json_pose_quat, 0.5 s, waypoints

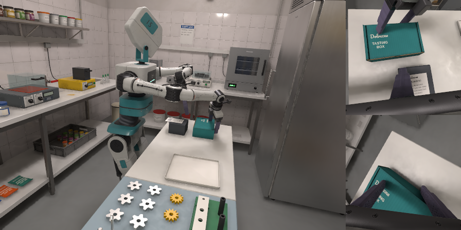R 594 -21 55, -1 43 -90, 38 -83 -40, 106. L 408 -25 121, 30 -20 -93, -4 -98 19, 0. Base. Camera 534 -1377 566, -15 93 -33, 98 19 7
{"right": {"position": [0.594, -0.021, 0.055], "rotation": [0.219, -0.956, -0.191, -0.040], "gripper": 0.106}, "left": {"position": [0.408, -0.025, 0.121], "rotation": [0.099, 0.983, -0.005, 0.155], "gripper": 0.000}, "base": [0.000, 0.000, 0.000]}

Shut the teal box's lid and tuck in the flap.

{"right": {"position": [0.598, -0.022, 0.072], "rotation": [0.201, -0.961, -0.188, -0.040], "gripper": 0.105}, "left": {"position": [0.332, 0.001, 0.120], "rotation": [0.428, 0.901, -0.018, 0.060], "gripper": 0.020}}
